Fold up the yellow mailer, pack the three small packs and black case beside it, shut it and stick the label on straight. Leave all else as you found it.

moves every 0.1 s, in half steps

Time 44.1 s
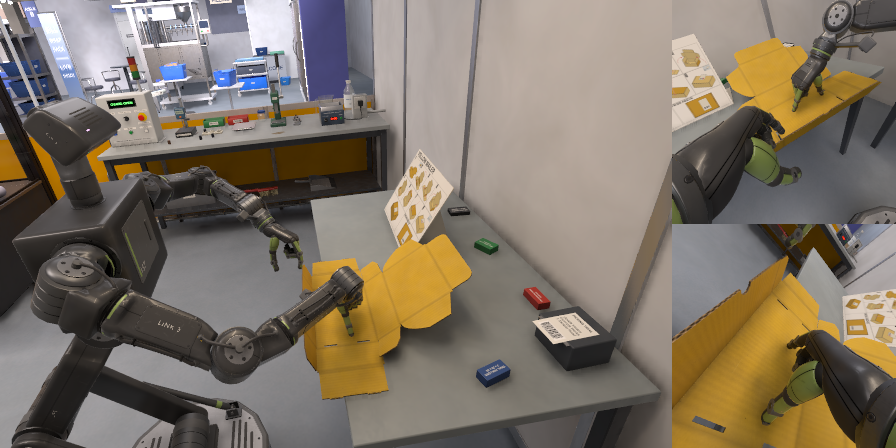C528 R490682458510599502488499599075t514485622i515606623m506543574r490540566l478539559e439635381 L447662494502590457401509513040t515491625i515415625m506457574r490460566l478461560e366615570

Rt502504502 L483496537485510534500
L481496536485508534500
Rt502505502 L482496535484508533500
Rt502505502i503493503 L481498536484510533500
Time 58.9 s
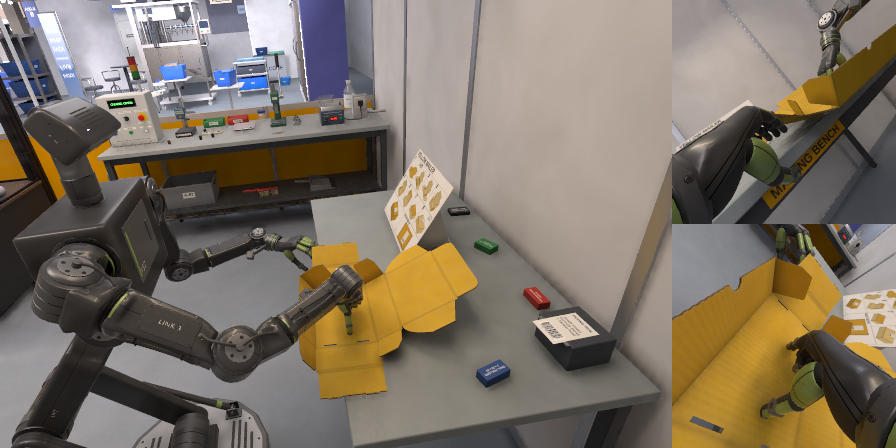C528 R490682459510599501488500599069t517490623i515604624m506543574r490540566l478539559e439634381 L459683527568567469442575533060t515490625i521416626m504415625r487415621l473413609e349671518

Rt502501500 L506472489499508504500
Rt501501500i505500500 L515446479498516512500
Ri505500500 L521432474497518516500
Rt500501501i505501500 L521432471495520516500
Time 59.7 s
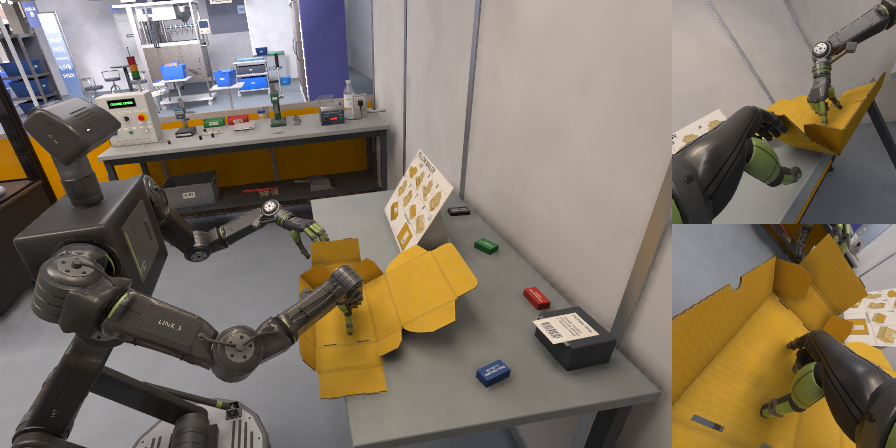C528 R491682458510599501488500599069t517491623i515606623m506543574r490540566l478539559e439634381 L466663514540579453435560547059t515490625i521417626m504416625r487415621l473413609e364662535

Rt501501500 L523466452504522527500
Rt499501500i504503499 L525474453506522528500
Rt501500500 L526482459510522526500
Rt501500500 L527486460513522526500
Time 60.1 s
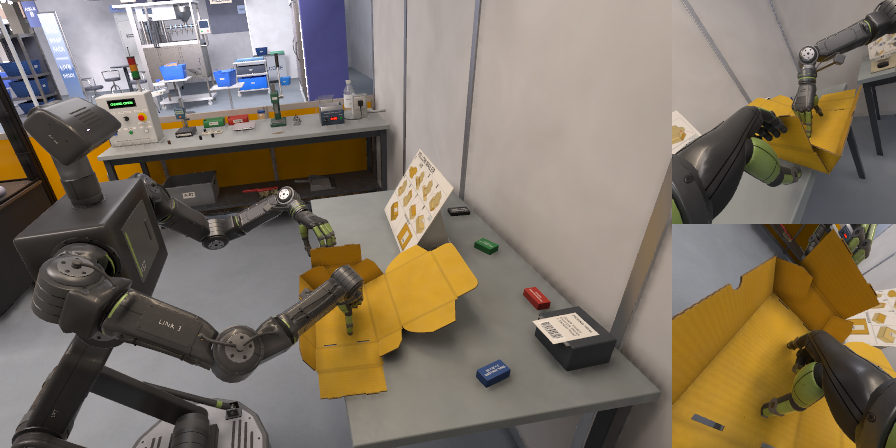C528 R491682458510599501488500599069t517492623i515607623m506543574r490540566l478539559e439634381 L470657504514587452433544560059t515490625i521416625m504416625r487415621l473413609e380653539

Rt500500501i504503499 L526492465515522523500
Rt499500500 L524494473516522518500i500498501
Rt497501500 L502492510510512503500i500497501
Rt501500500 L481490549501500486500
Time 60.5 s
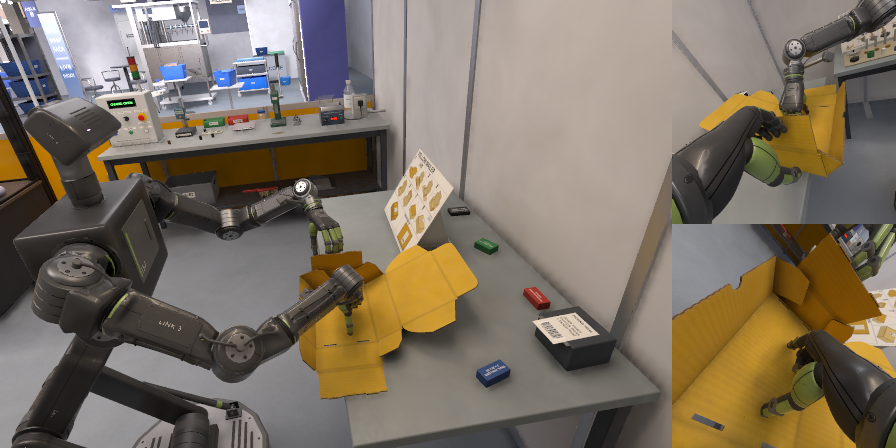C528 R491682458510599501488501599069t517492623i515607623m506543574r490540566l478539559e439634381 L473656501498592461438530573060t515490625i521415625m504416625r487415621l473413609e393646539

Ri504503498 L477480564503502484500
Rt499500500 L489468558510514490500
Rt502500500 L505460545515524497500i501500500
Ri504504498 L512458533519526502500
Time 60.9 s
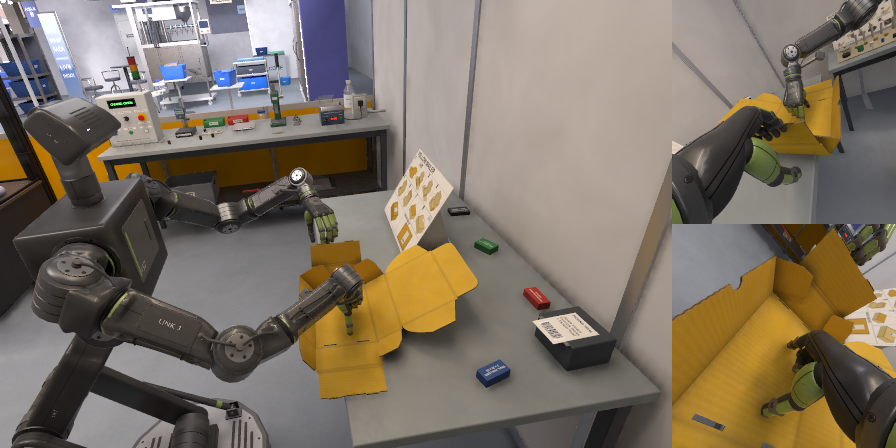C528 R491682458510599500488501599069t517492623i515607623m506543574r490540566l478539559e439634381 L471650513502594466447530580061t515490625i521414626m504416625r487415621l473413609e392641544

Rt499500500 L511456527522526505500i501501500
Rt502500500 L510460526519526505500i500501500
Rt501500500 L506472518513516503500
Rt499500500 Li499501500
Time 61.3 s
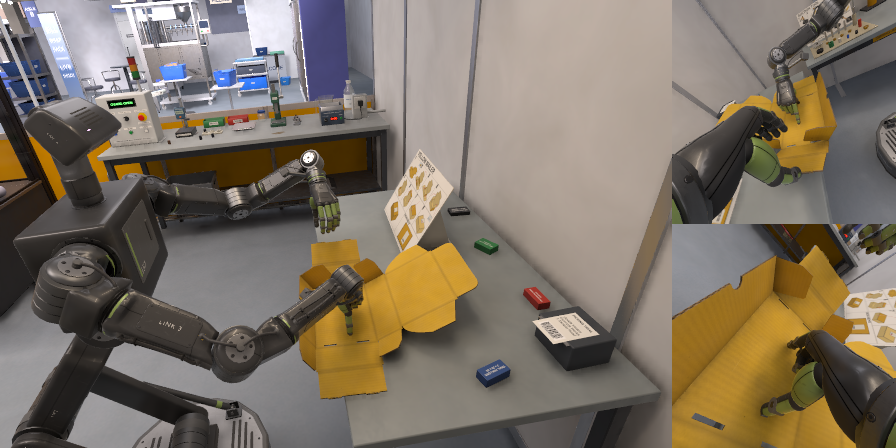C528 R491682458510599500488501599069t518492623i515608623m506543574r490540566l478539559e439634381 L473643519494597478461518590060t515490625i522415626m504416625r487415621l473413609e402629544

Rt502500500
Rt501500500 L498500499500500500500
R492518494t500506503i502497501 L501500496t500506500i500495500m500494500r500494500l500495499
R493488492t498514502i500488502 L510512462505508497500t500517500i500484500m500483500r500483500l500486495
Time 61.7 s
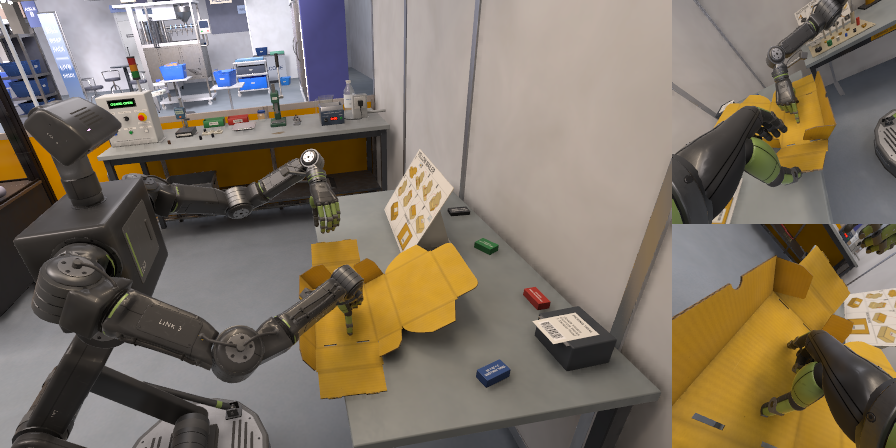C528 R491682458510599500488501599069t518492623i515608623m506543574r490540566l478539559e439634381 L473643519494598479461517591060t515490625i521415626m504416625r487415621l473413609e402628544

R494448488t498512501i500487502 L523524424512516492500t500521498i500482499m500479500r500480500l500484493
R504420470 L527530401516520487500l499488494
R512412448t499506499i499488500 L526530398517520485500i500493498r500493500
R518424430500502500500t500511500i500484501m500500499r500501499 L524536401516520487500r500497500
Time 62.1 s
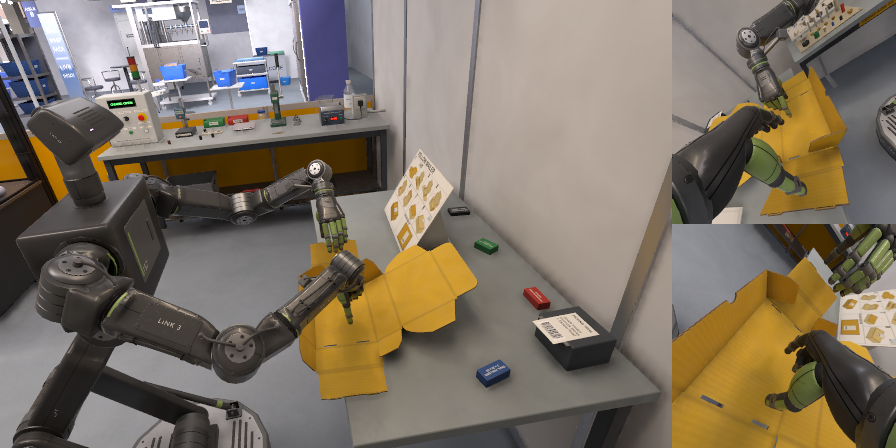C528 R492669452510599497488504599048t515505625i515593625m506543574r490540566l478539559e441629375 L479650501499599490475510596096t515511623i521397625m504395625r487395622l472396602e408631535

R523434421500504503500t500504500i500496500m500501500r500501500 L524542406513518487500t500501500l500499500
R526448423504514508500t500506500i500496500m500500499 L527554413510516490500
R525462435507524513500t500497500i500502500m500500501 L527562419509514492500
R521478452509528515500i500499500 L522568428509510492500
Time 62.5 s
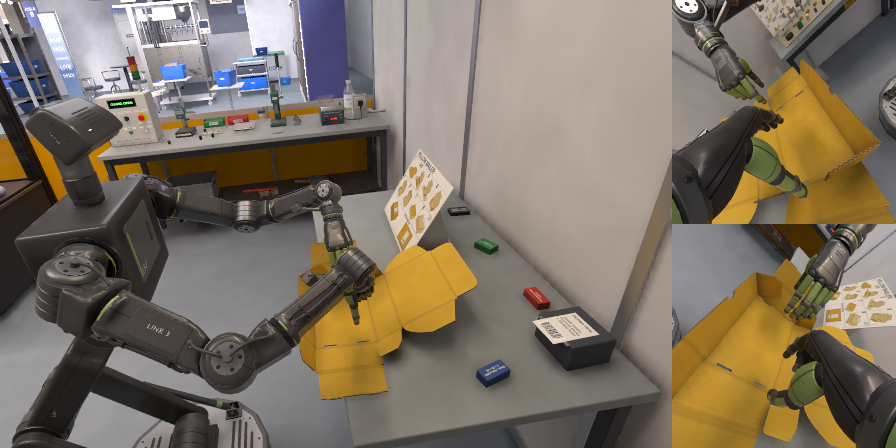C528 R497658436504600500498500600037t515512625i515584626m506544574r490541566l478539559e441624366 L485661483506600498488503599096t515513623i521394624m504394625r487393622l472395602e413633524

R514488470509530515500e498494480 L519572438505506494500
R509496482509532518500 L518576450503504497500
R509498486509532518500 L515574463
R509498486509532515500 L508564478501500498500
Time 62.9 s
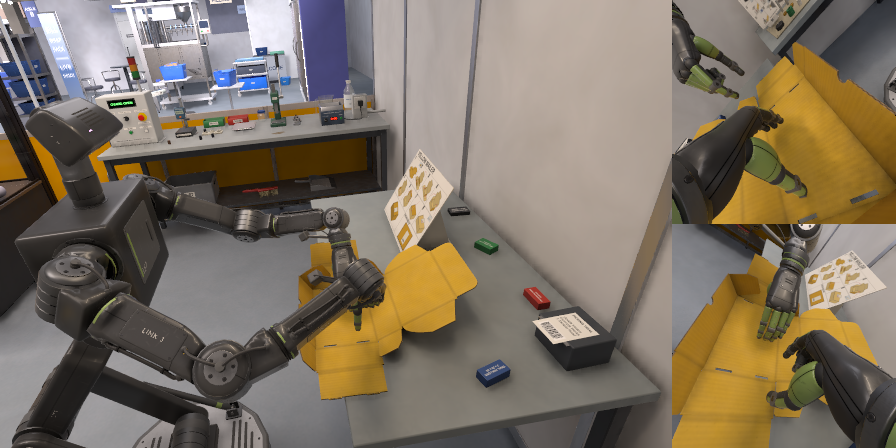C528 R499656431492599507521495598040t515509625i515584626m506544575r490541566l478539559e440624362 L490678471508600501492500600096t515512623i521394624m504394625r487393622l472395602e416636513

R510498485509532515500 L501550493
R509498486509530515500 L496536505504500498500
R509498486509530515500 L495532509506500499500
R511502486510532516500 L495534509m500500501
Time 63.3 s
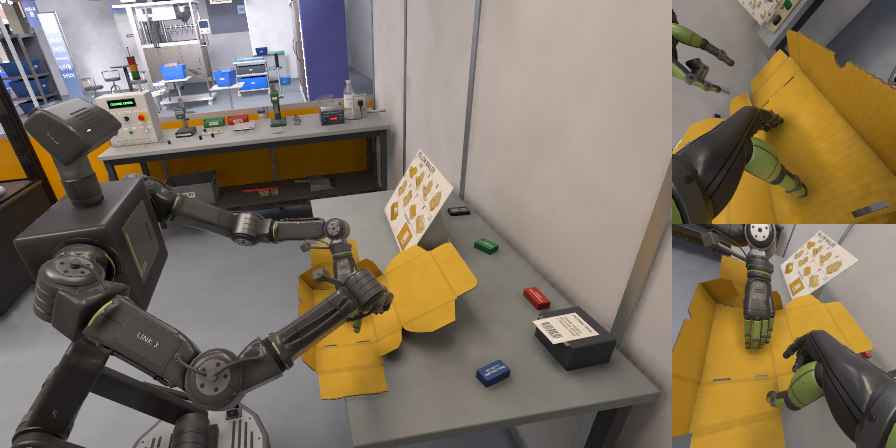C528 R501656429485598515541492591040t515509625i515584626m506544575r490541566l478539559e438626359 L490683470510600501492500600096t515512623i521394624m504393624r487393622l472395602e415637511

R513502484509532518500 Lm500501502
R513502484509532518500 L497532507509500505500
R513502484509530515500 Lm500502503
R511500486509530515500 L494532508
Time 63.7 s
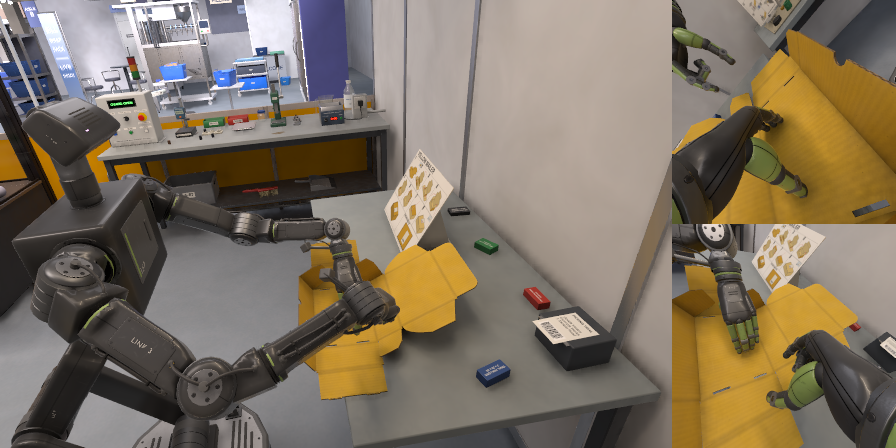C528 R503656425477593528564493576040t515509625i515584626m506544575r490541566l478539559e436627356 L491684470511599500492501600096t516513623i521393624m505393623r487393622l472395602e416637511

R511500486509530515500 L494532508509498505500i500502500
R511502486510532516500 Lm499502503
R511502486509532518500 Lm499502503
R511500486507532516500 Lm499503504
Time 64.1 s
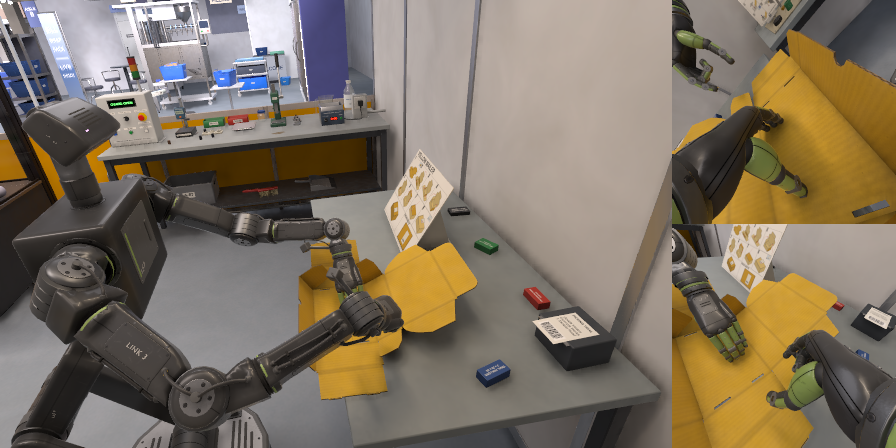C528 R505656423474588539579496561040t515509625i515584626m506544575r490541566l478539559e434629353 L490683470511599500492501600096t515513623i521395624m505393624r487393622l472395602e415637511

R510500485509530515500e491498480 Li500502501
R510500485510530516500 Lt499499500i500500501
R510500485510532516500 Lm498503503
R510502485509532518500 Li500499500
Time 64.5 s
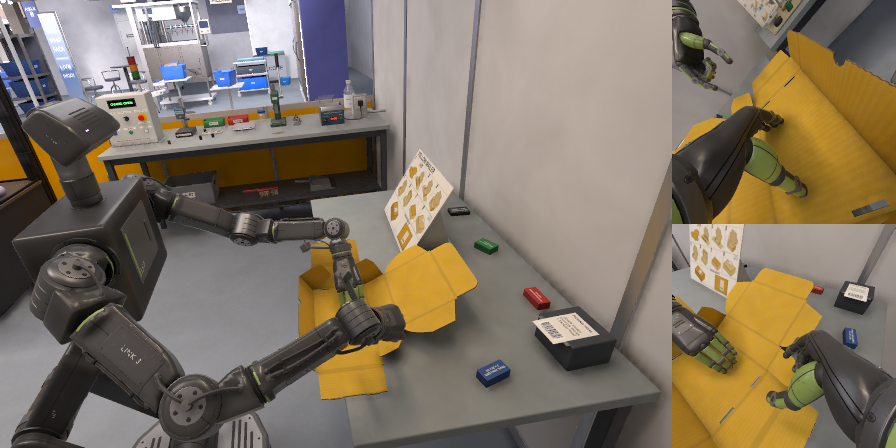C528 R507656419474581552592504539040t515509625i515584626m506544575r490541566l478539559e431629349 L490683470511599499492502600096t515512623i521395624m505392625r487393622l472395602e415637512

R510502485507530516500 Lm498504503
R511502486509530515500
R511502486510532516500
R510502485510532516500
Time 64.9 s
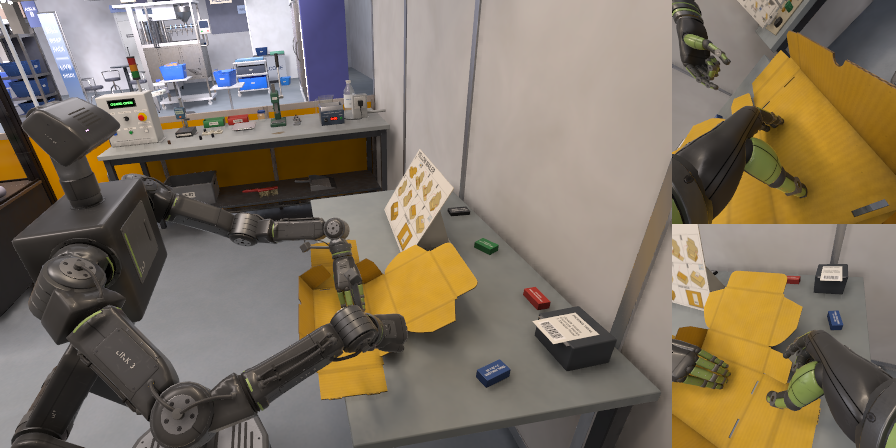C528 R509656417478574563597514517040t515509625i515584626m506544575r490541566l478539559e429630346 L490683470511599499492502600096t515513623i521396625m504393626r487393622l472395602e415637512

R510502485507530516500
R510502485507530516500 Lm498504502
R510502488510532516500
R509502486510532516500 Lt500498500
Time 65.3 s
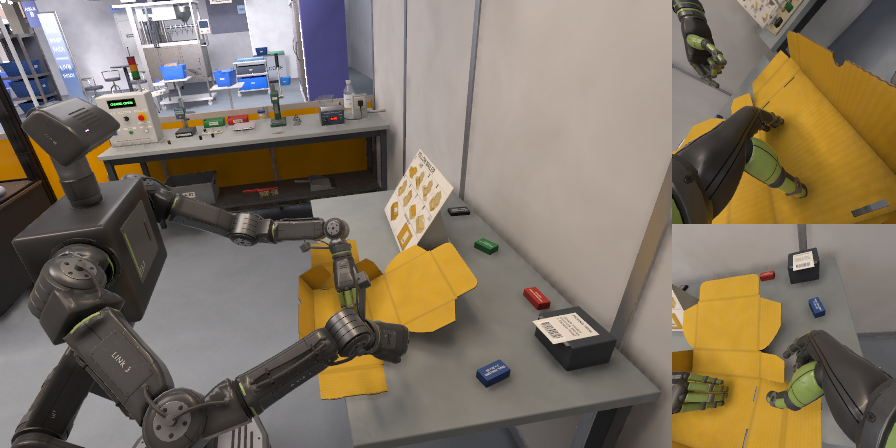C528 R511656413485567573597526496040t515509625i515584626m506544575r490541566l478539559e427630344 L490683470511599499492502600096t515513623i521396625m504393625r487393622l472395602e415637512

R507502488509530515500 Li500498499m498505502
R506500492505518509500 Lt500497500
R504500498502506504500 Lt500496501i500497499
Lt500495501
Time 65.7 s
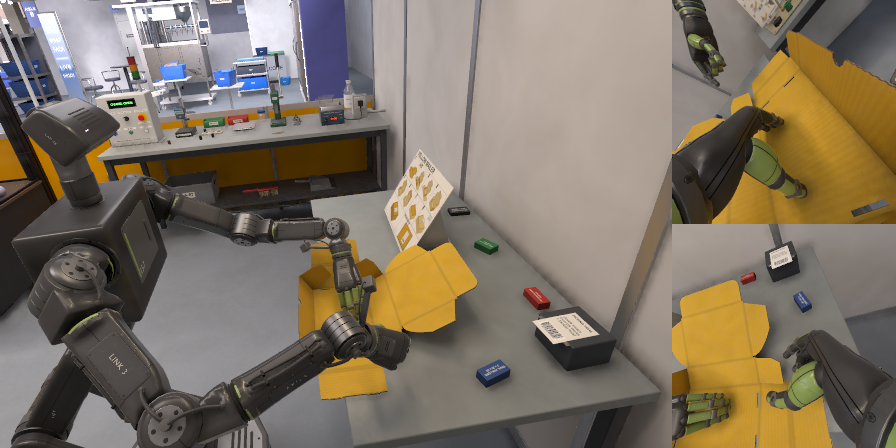C528 R512656412491563577593533484040t515509625i515584626m506544575r490541566l478539559e426631343 L490683470511599499492501600096t515513622i521396625m504392625r487393622l472395602e415637512

Lt500494502
Lt500494501i501498499
Lt500495501i501500500m498506503
R504502501
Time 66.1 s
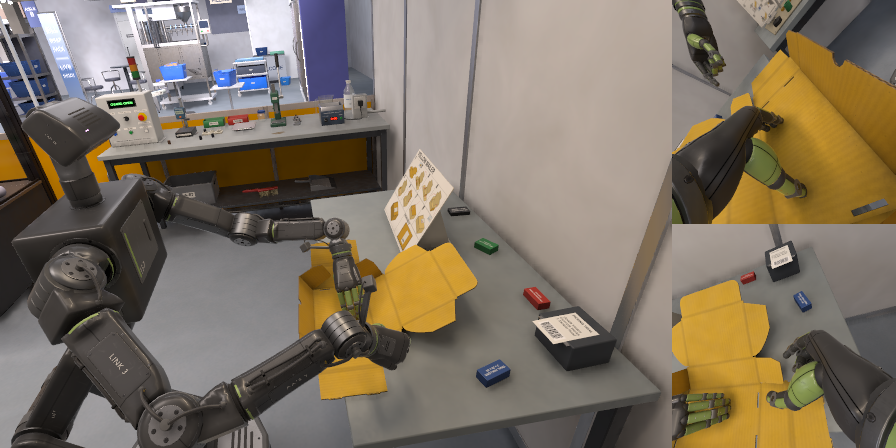C528 R512656412491563577593533484040t515509625i515584626m506544575r490541566l478539559e426630343 L490683470511599500492501600096t515512622i521394624m504392625r487393622l472395602e415637512

R507504501 Li500499500m499507503
Lt501496501
hold
Lm499508503
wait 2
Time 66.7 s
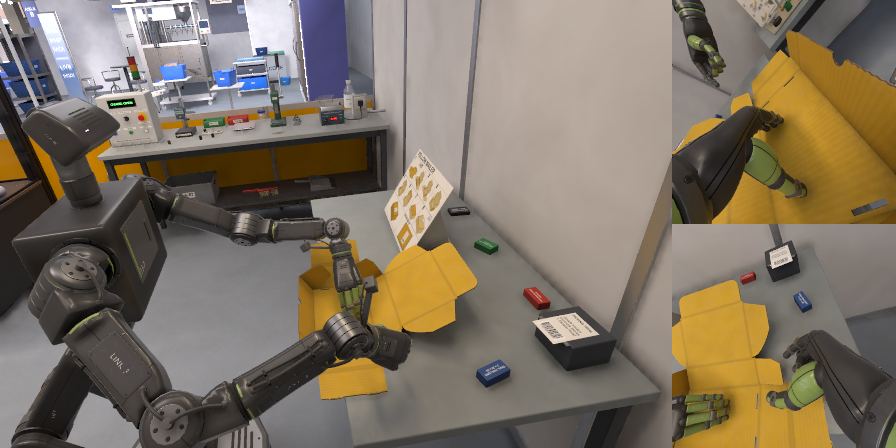C528 R513656412491563577593533484040t515509625i515584626m506544575r490541566l478539559e427631343 L490683470511599500492501600096t515512622i521394624m504392625r487393622l472395602e415637512

Lm498509503
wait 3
Lm499509503
Lm499510503
R503510503
R503540505
R505570509
R506582512499498502500
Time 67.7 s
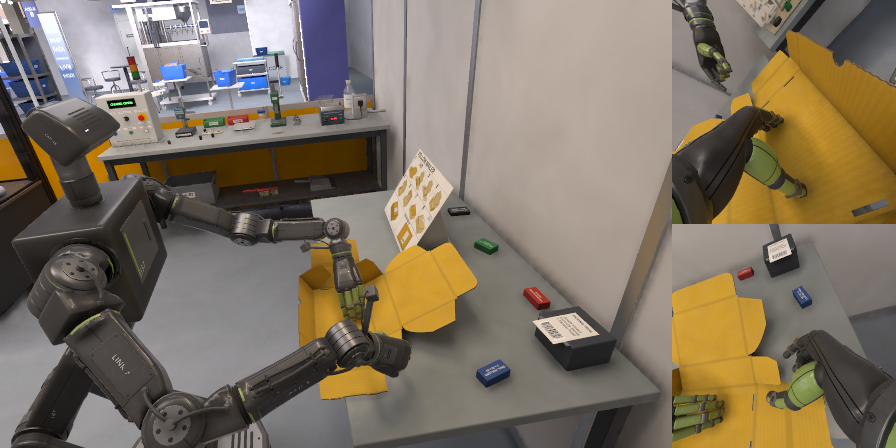C528 R513664412491563577593533484040t515509625i515584626m506544575r490541566l478539559e426634345 L490683470511599500492501600096t515512622i521394624m504393625r487393622l472395602e415637511

R505572519 Lm499510503
R499546533
R492516545e503506513
R482486545497498497500 Lm499511503
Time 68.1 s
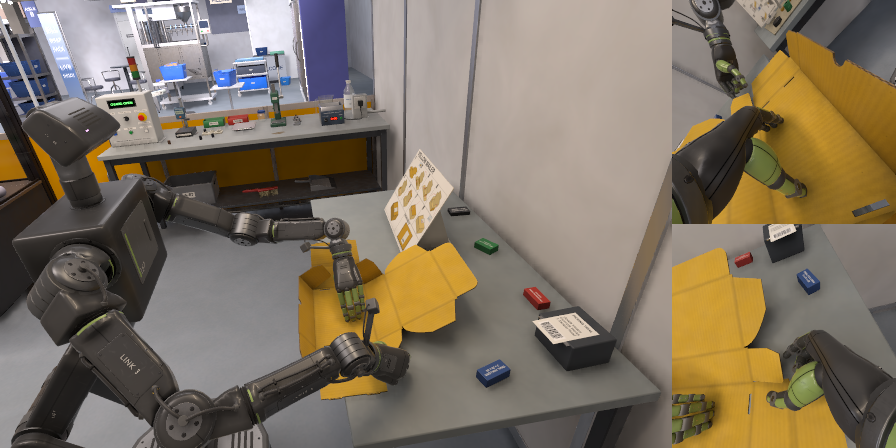C528 R513674419490563577593534485040t515509625i515584626m506544575r490541566l478539559e426637350 L490683470511599500492501600096t515512622i521394624m504393625r487393622l472395602e415637511

R475468537492494494500
R474464528484488487500
R474466528480484484500
R479472532478482482500
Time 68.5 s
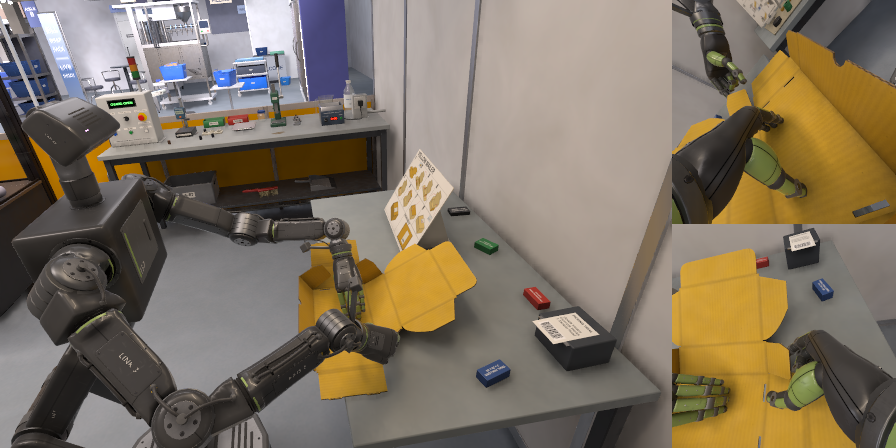C528 R507668425490572569596524489040t515509625i515585626m506544575r490541566l478539559e427635348 L490683470511599500492501600096t515512622i521394624m504393625r487393622l472395602e415637511

R484478536478480482500
R489482542477480481500
R492490548477482481500 Lm498511504
R497500557475486480500
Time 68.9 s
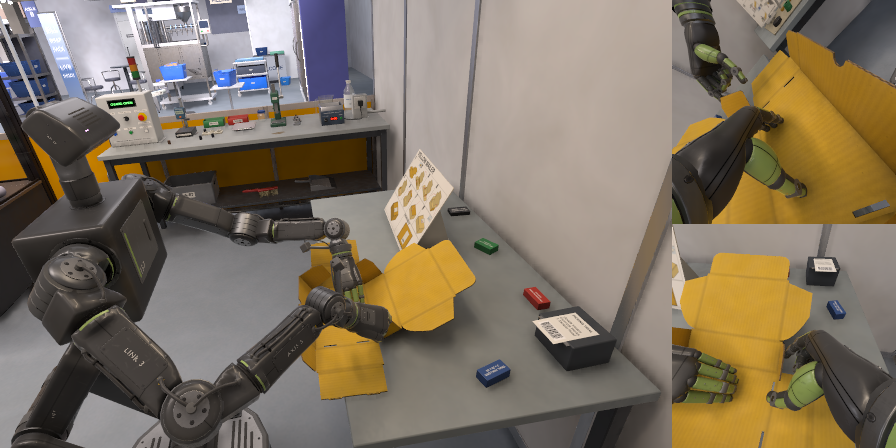C528 R504664433493583555600509499040t515509625i515584626m506544575r490541566l478539559e430634351 L490683470511599500492501600096t515512622i521394624m504393625r487393622l472395602e415637511

R504512562475490477500
R508526563476490475500 Lt501496501
R513538557478492477500 Lm499511503
R515546545480492481500
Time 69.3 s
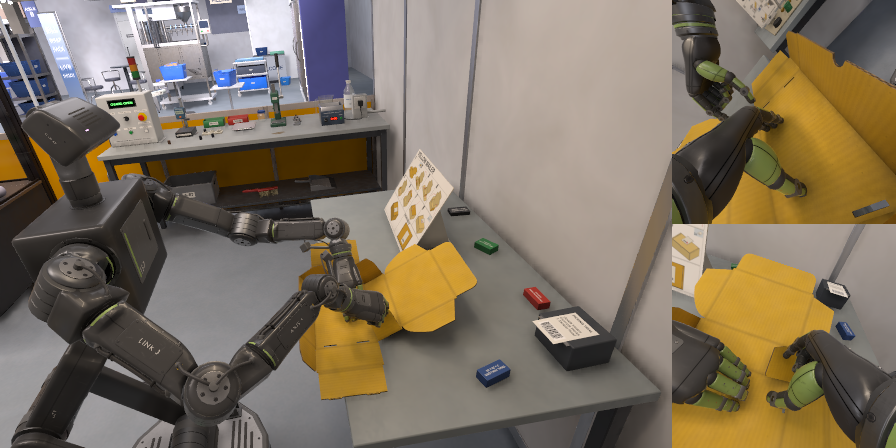C528 R506669445505592539600492506040t515509625i515584626m506544575r490541566l478539559e434636362 L490683470511599499493502600096t515511622i521394624m504394626r487393622l472395602e415637511

R514542534484494485500e507510536
R507526516492498491500
R502500501
R493460484
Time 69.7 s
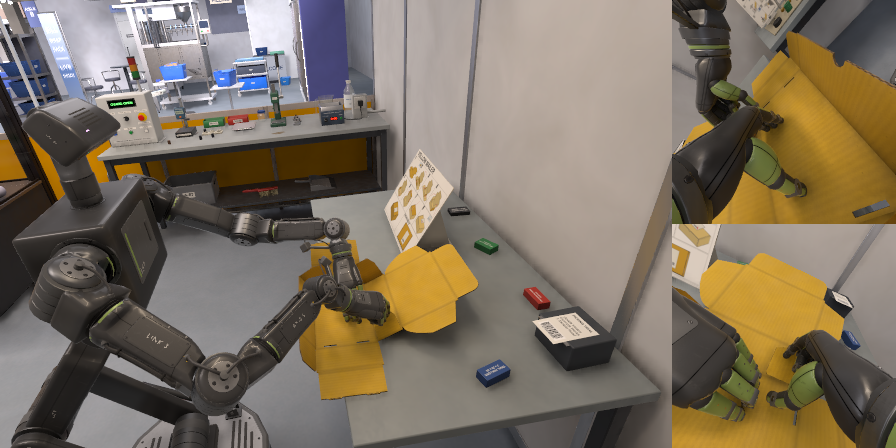C528 R508675449511594532598485510040t515509625i515584626m506544575r490541566l478539559e435637367 L490683470511599499493502600096t515511622i521394624m504394625r487393622l472395602e415637511

R483426471
R467410468
R450410472e499466453
R436416477500498503500
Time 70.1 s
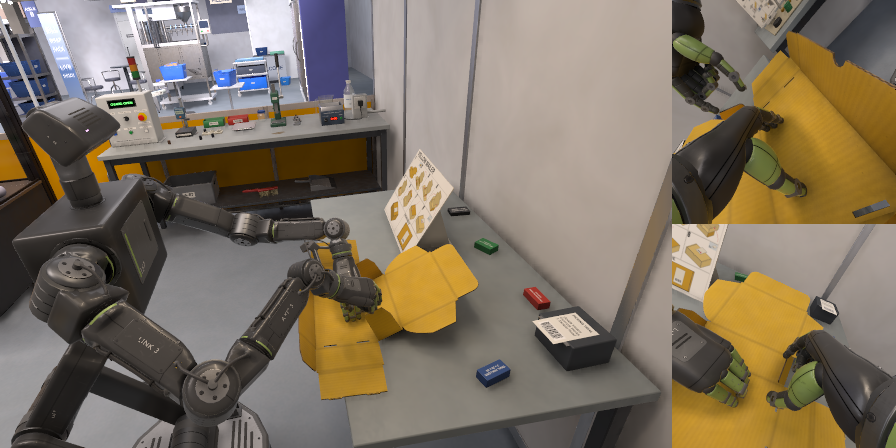C528 R500657443512594532598485509040t515509625i515584626m506544575r490541566l478539559e434632358 L490683470511599499493502600096t515511622i521394624m504394625r487393622l472395602e415637511

R429426473502496507500
R422456463509490515500
R419482450512484523500
R422506444516480528500 Lm499510502
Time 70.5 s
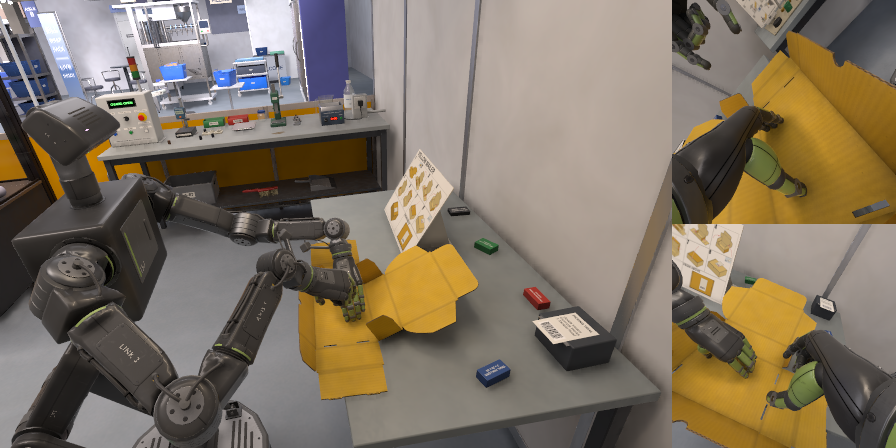C528 R483647435501593537599493515040t515509625i515584626m506544575r490541566l478539559e429628345 L490683470511599499493501600096t515511622i521394624m504394625r487393622l472395602e415637511

R427518444517478529500
R429524445517478529500
R430524446517480529500
R430524446519480531500
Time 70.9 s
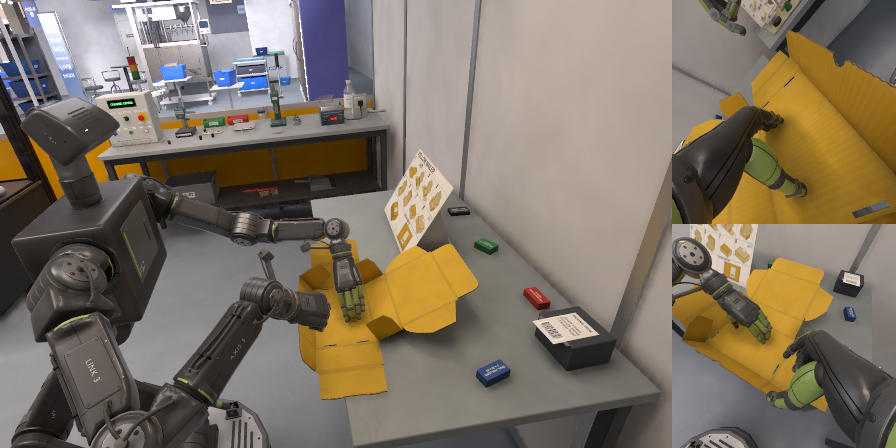C528 R468651424480587546596508528040t515509625i515584626m506544575r490541566l478539559e416624328 L490683470511599500492501600096t515512622i521394624m504394625r487393622l472395602e415637511

R429528448517480529500 Lt502496501
R423534453515482525500
R424546464512486520500
R444564480506492512500 Lm499510503
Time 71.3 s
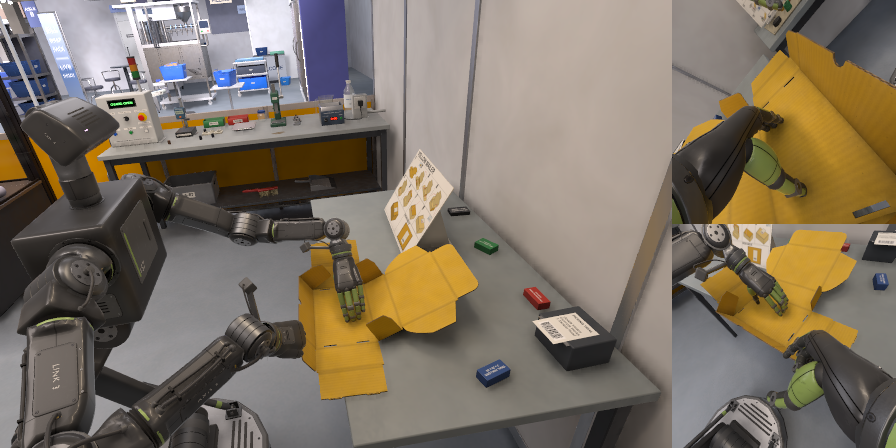C528 R449658413456574551587522543040t515509625i515584626m506544575r490541566l478539559e402617317 L490683470511599500492501600096t515512622i521394624m504394625r487393622l472395602e415637511

R474578494
R510568500e504522508 Lm500510504
R537548502
R561514501
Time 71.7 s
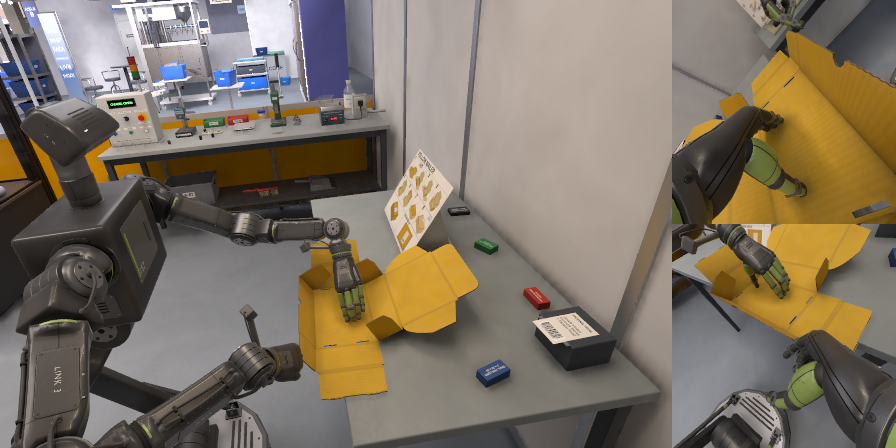C528 R449672412454572551586523545040t515509625i515584626m506544575r490541566l478539559e401621318 L490683470511599500492501600096t515511623i521394624m504394625r487393622l472395602e415637511

R572488504
R573476515
R567474531
R553474548
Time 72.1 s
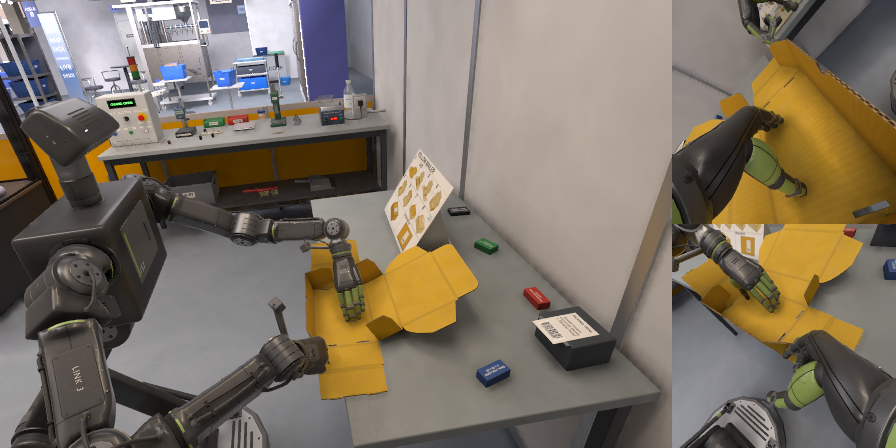C528 R463668415454572551586523545039t515509625i515583626m506544575r490541566l478539559e410627326 L490683470511599499492501600096t515511623i521394624m504394626r487393622l472395602e415637511

R536476563i500502500
R518484574
R497492577 Lm499510503
R475504572
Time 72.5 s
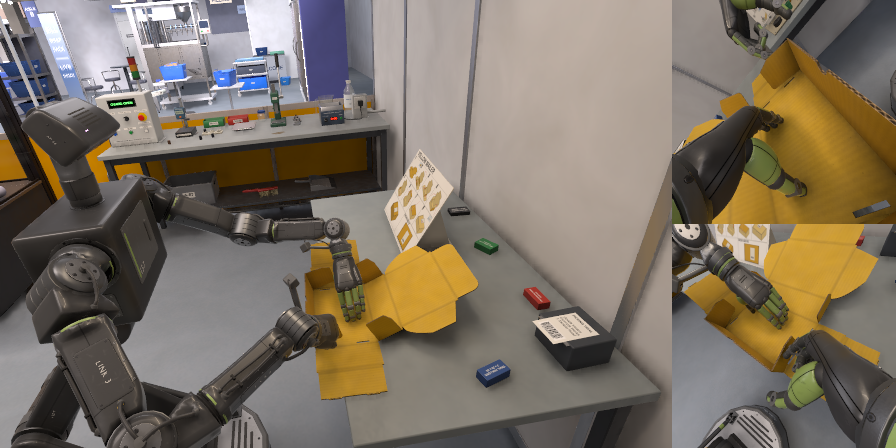C528 R467664429454573551586524545040t515509625i515584626m506544575r490541566l478539559e419631335 L490683470511599499492501600096t515511623i521394624m504394626r487393622l472395602e415637511

R461514564
R455522549
R461522533
R476516517 Lm499510502
